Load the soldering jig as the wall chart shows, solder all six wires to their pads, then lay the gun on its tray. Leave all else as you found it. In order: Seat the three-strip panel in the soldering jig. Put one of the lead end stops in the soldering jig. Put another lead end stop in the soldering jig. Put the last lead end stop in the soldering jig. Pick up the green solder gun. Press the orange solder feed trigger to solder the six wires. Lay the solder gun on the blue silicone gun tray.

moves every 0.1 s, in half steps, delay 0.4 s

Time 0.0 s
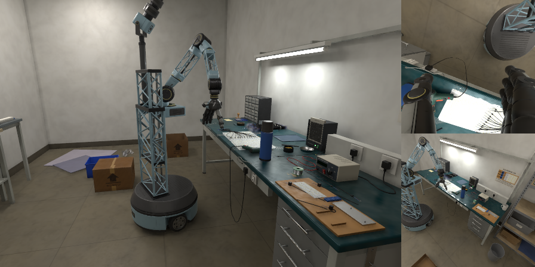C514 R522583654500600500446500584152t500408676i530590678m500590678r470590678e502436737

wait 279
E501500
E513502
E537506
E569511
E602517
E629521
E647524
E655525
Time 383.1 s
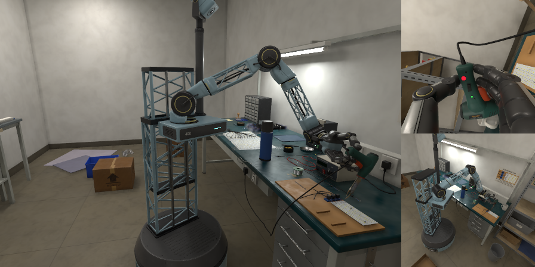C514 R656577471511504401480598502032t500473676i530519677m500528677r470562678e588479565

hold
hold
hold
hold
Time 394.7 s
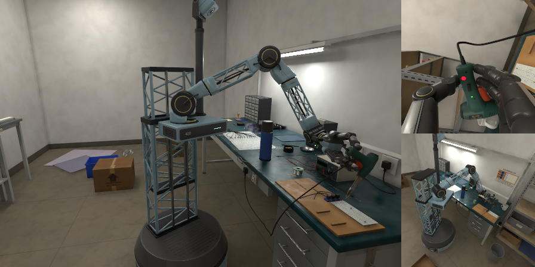C514 R656577471511504401480598502032t500473676i530519677m500528677r470562678e588479565

hold
hold
hold
hold
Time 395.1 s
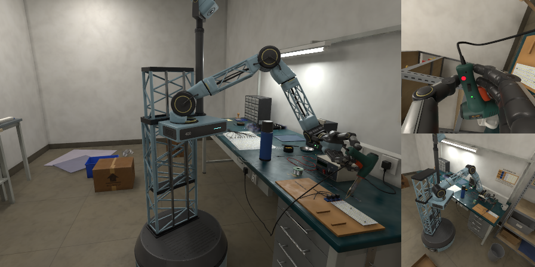C514 R656577471511504401480598502032t500473676i530519677m500528677r470562678e588479565

hold
hold
hold
hold
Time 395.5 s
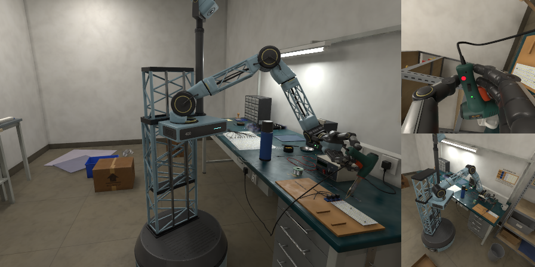C514 R656577471511504401480598502032t500473676i530519677m500528677r470562678e588479565

hold
hold
hold
hold
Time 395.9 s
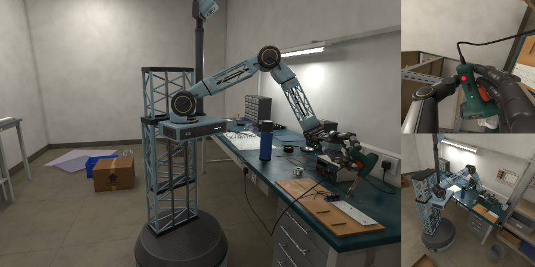C514 R656577471511504401480598502032t500473676i530519677m500528677r470562678e588479565

hold
hold
hold
hold
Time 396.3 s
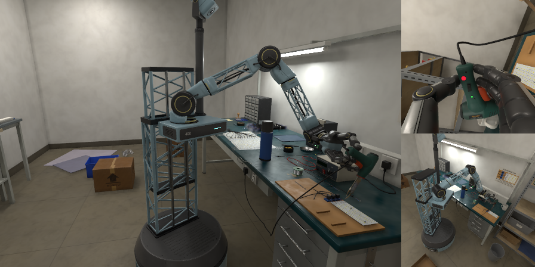C514 R656577471511504401480598502032t500473676i530519677m500528677r470562678e588479565

hold
hold
hold
hold
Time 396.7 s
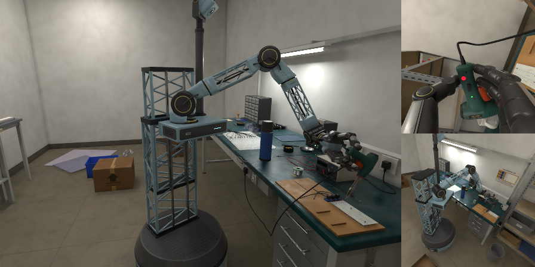C514 R656577471511504401480598502032t500473676i530519677m500528677r470562678e588479565

hold
hold
hold
hold
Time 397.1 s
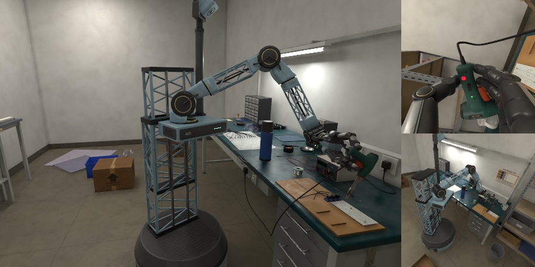C514 R656577471511504401480598502032t500473676i530519677m500528677r470562678e588479565

hold
hold
hold
hold
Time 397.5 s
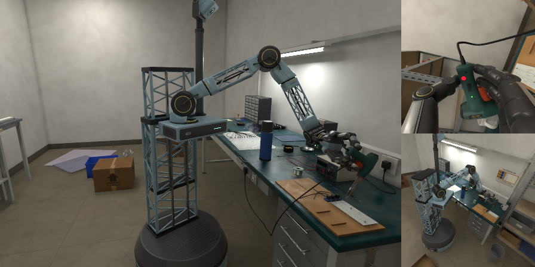C514 R656577471511504401480598502032t500473676i530519677m500528677r470562678e588479565

hold
hold
hold
hold
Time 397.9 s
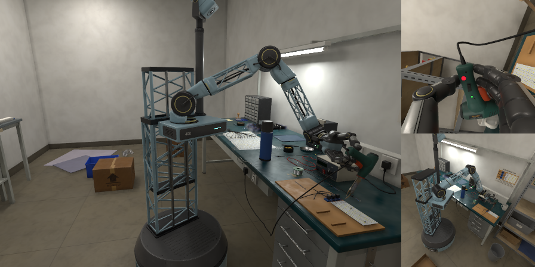C514 R656577471511504401480598502032t500473676i530519677m500528677r470562678e588479565

hold
hold
hold
hold
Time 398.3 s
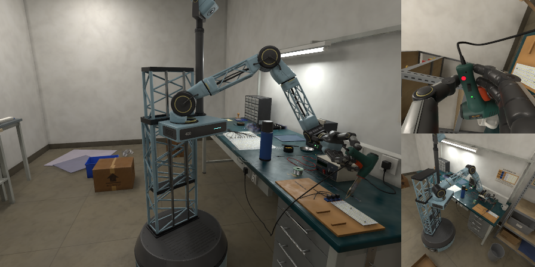C514 R656577471511504401480598502032t500473676i530519677m500528677r470562678e588479565

hold
hold
hold
hold
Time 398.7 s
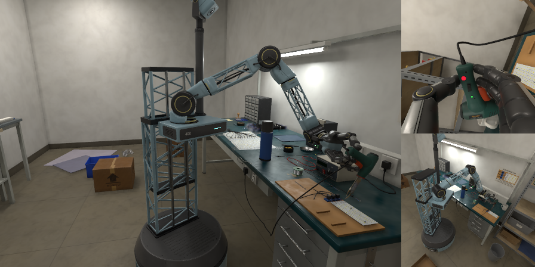C514 R656577471511504401480598502032t500473676i530519677m500528677r470562678e588479565

hold
hold
hold
hold
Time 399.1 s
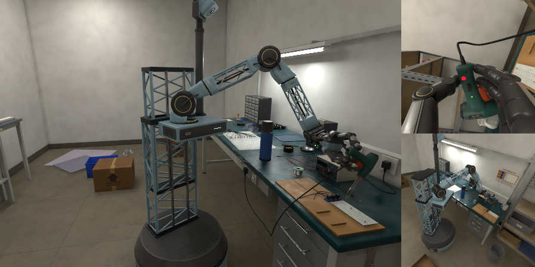C514 R656577471511504401480598502032t500473676i530519677m500528677r470562678e588479565

hold
hold
hold
hold
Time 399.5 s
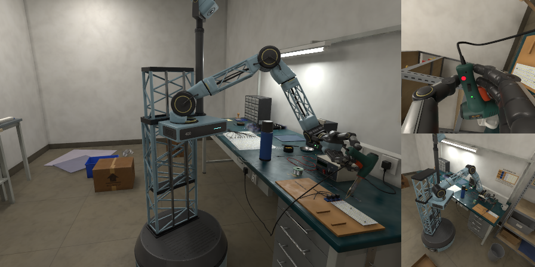C514 R656577471511504401480598502032t500473676i530519677m500528677r470562678e588479565

hold
hold
hold
hold
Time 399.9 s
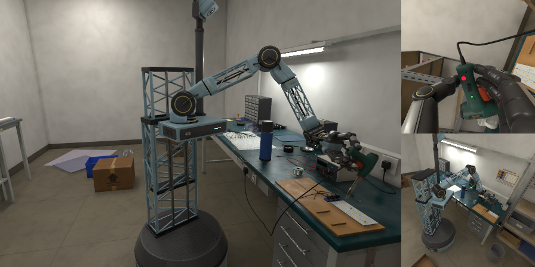C514 R656577471511504401480598502032t500473676i530519677m500528677r470562678e588479565

hold
hold
hold
hold
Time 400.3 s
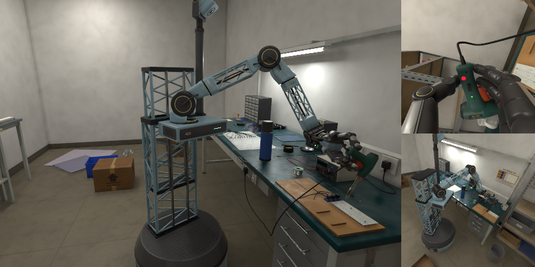C514 R656577471511504401480598502032t500473676i530519677m500528677r470562678e588479565

hold
hold
hold
hold
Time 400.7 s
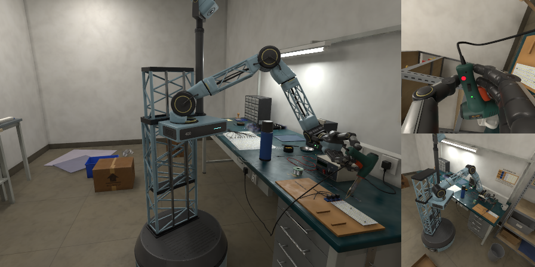C514 R656577471511504401480598502032t500473676i530519677m500528677r470562678e588479565

hold
hold
hold
hold
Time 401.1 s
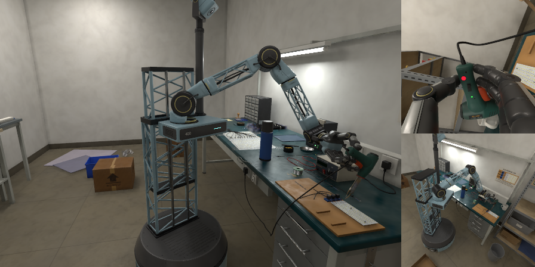C514 R656577471511504401480598502032t500473676i530519677m500528677r470562678e588479565

hold
hold
hold
hold
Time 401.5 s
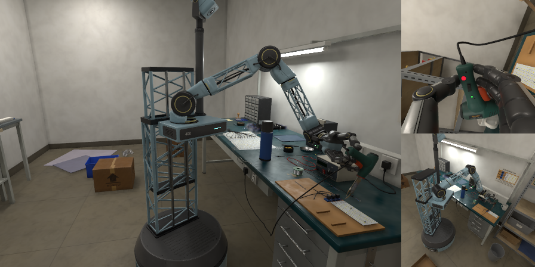C514 R656577471511504401480598502032t500473676i530519677m500528677r470562678e588479565

hold
hold
hold
hold
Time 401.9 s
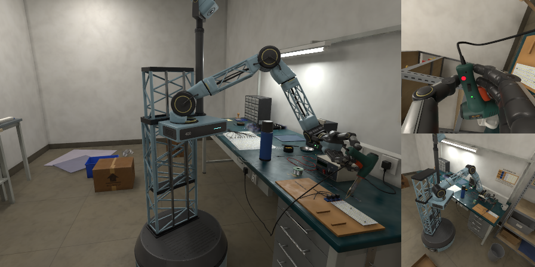C514 R656577471511504401480598502032t500473676i530519677m500528677r470562678e588479565

hold
hold
hold
hold
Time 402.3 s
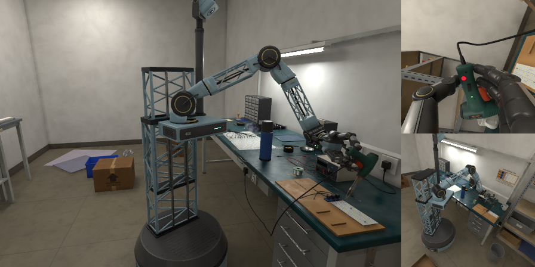C514 R656577471511504401480598502032t500473676i530519677m500528677r470562678e588479565

hold
hold
hold
hold
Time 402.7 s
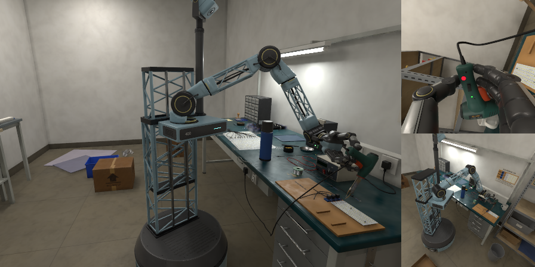C514 R656577471511504401480598502032t500473676i530519677m500528677r470562678e588479565

hold
hold
hold
hold
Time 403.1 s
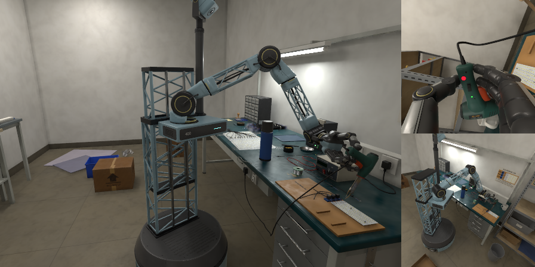C514 R656577471511504401480598502032t500473676i530519677m500528677r470562678e588479565

hold
hold
hold
hold
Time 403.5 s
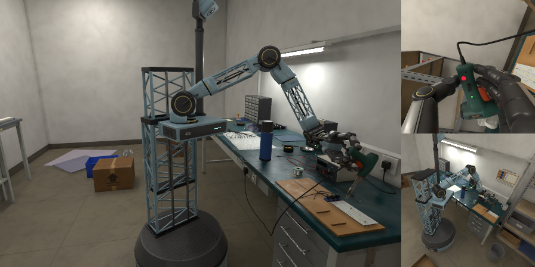C514 R656577471511504401480598502032t500473676i530519677m500528677r470562678e588479565

hold
hold
hold
hold
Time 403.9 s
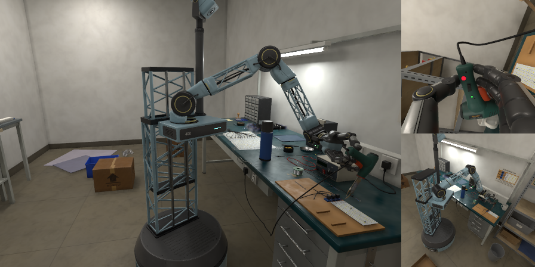C514 R656577471511504401480598502032t500473676i530519677m500528677r470562678e588479565

hold
hold
hold
hold
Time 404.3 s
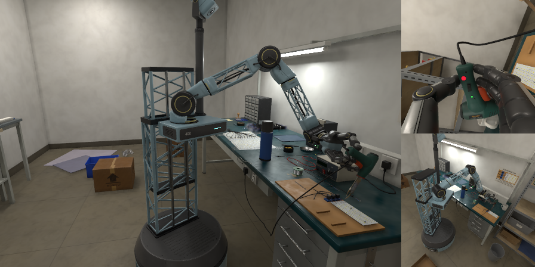C514 R656577471511504401480598502032t500473676i530519677m500528677r470562678e588479565

hold
hold
hold
hold
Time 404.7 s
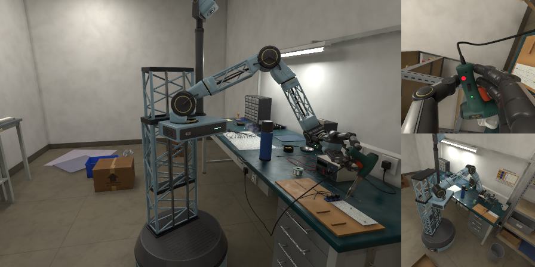C514 R656577471511504401480598502032t500473676i530519677m500528677r470562678e588479565

hold
hold
hold
hold
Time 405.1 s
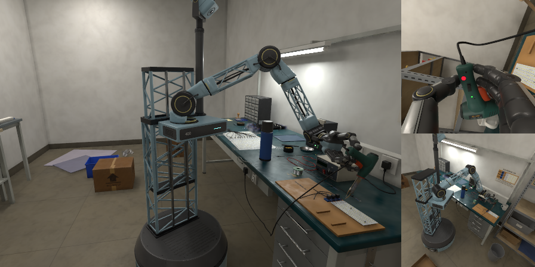C514 R656577471511504401480598502032t500473676i530519677m500528677r470562678e588479565

R496484501
R492464502
R479442506504500499500
R464432511511500501500
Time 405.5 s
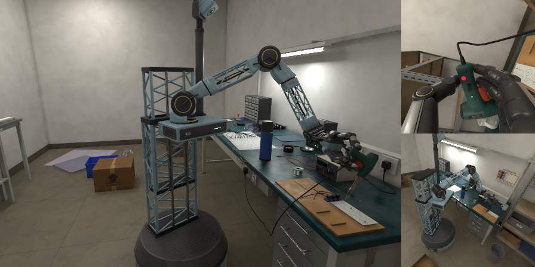C514 R656577471511504401480598502032t500473676i530519677m500528677r470562678e588479565

R443440519519502501500e436404508
R426454524526504503500e424400504
R418468526532504503500e416400491
R412484526540504503500
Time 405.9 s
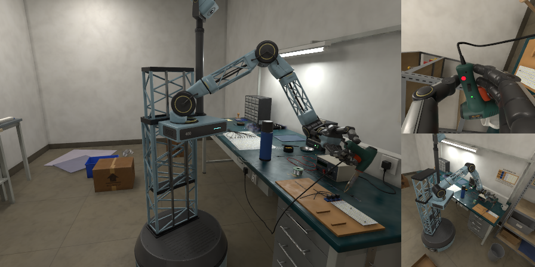C514 R652567473511507401479598505032t500473676i530519677m500528677r470562678e581468566

R407496525544506502500
R404508528549508502500
R400516527557508502500
R397522526561508503500
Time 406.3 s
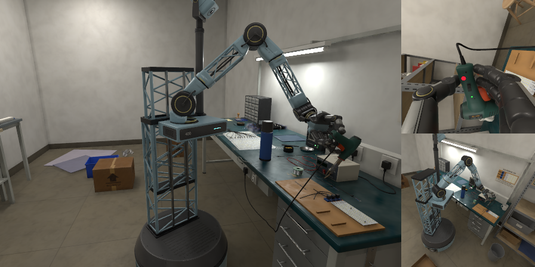C514 R635560478509530405478594527032t500473676i530519677m500528677r470561678e564446565

R399526525561508501500
R411530524556508500500
R423528521550506500500
R430526516546506499500
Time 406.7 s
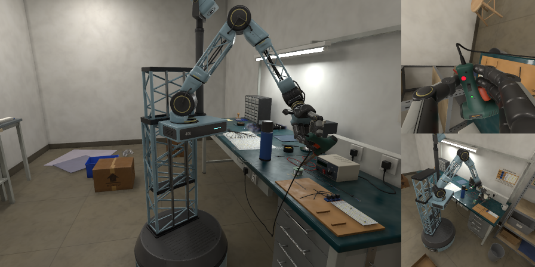C514 R614564485504563423479576561032t500473676i530519677m500528677r470561678e542430557

R434528515544506500500
R431530514541504498500e457488473
R429534515539504497500e465490481
R430534516537504498500e469494478
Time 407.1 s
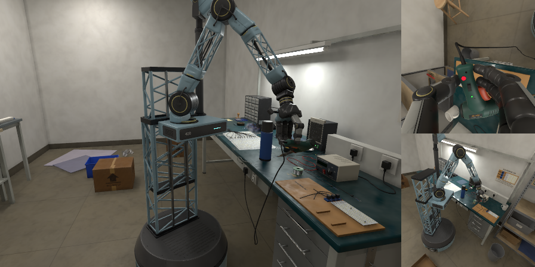C514 R596571490502586449482550585032t500473676i530519677m500528677r470561678e525422550

R423538516537504498500e473498472
R418542518537504498500e478500469
R426538518529504498500e483500470
R441532513516502499500
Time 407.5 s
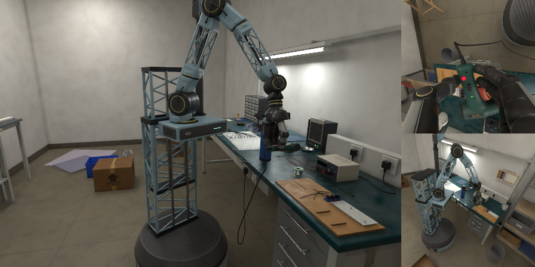C514 R581578495502597474486526595032t500473676i530519677m500528677r470561678e517420546

R457524509508502500500
R467518508
R481510506
R494504502502500499500
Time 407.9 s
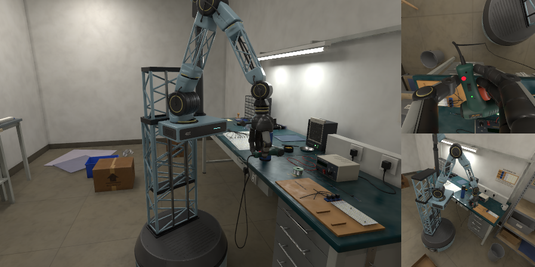C514 R566586499504600492488508599032t500473676i530519677m500528677r470561678e514420541

hold
R500498500
hold
hold
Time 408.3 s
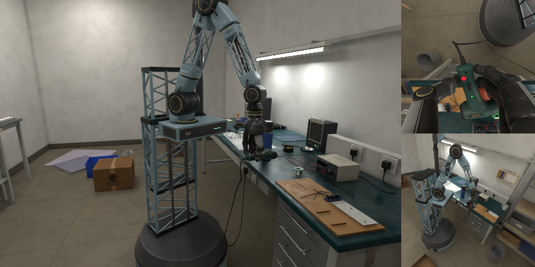C514 R562589500504600494489506599032t500473676i530519677m500528677r470561678e513420539

hold
hold
hold
hold
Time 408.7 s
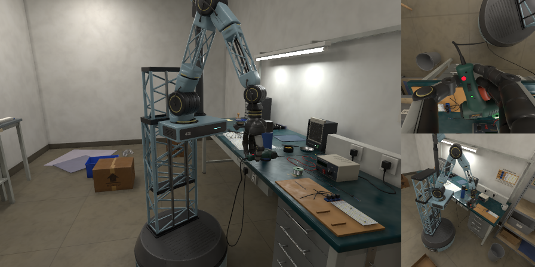C514 R562589500504600494489506599032t500473676i530519677m500528677r470561678e513420539

hold
hold
hold
hold
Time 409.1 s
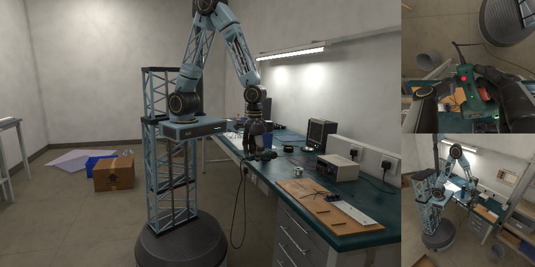C514 R562589500504600494489506599032t500473676i530519677m500528677r470561678e513420539

hold
hold
hold
hold
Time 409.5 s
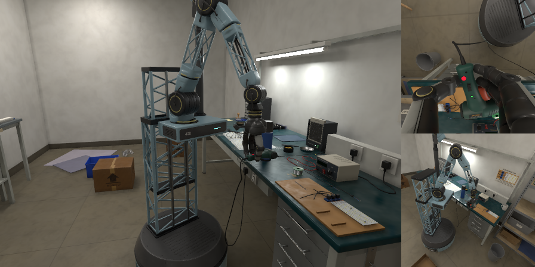C514 R562589500504600494489506599032t500473676i530519677m500528677r470561678e513420539

hold
hold
hold
hold
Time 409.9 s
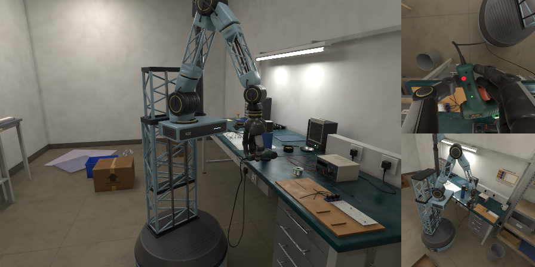C514 R562589500504600494489506599032t500473676i530519677m500528677r470561678e513420539

hold
hold
hold
hold
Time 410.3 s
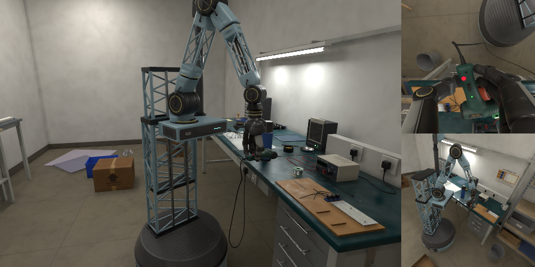C514 R562589500504600494489506599032t500473676i530519677m500528677r470561678e513420539

hold
hold
hold
hold
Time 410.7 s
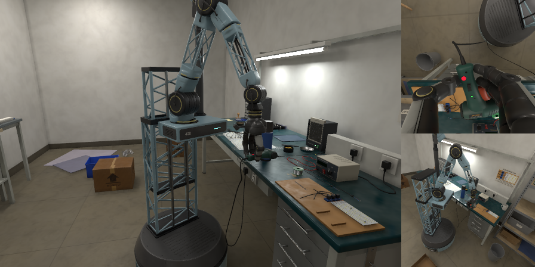C514 R562589500504600494489506599032t500473676i530519677m500528677r470561678e513420539

hold
hold
hold
hold
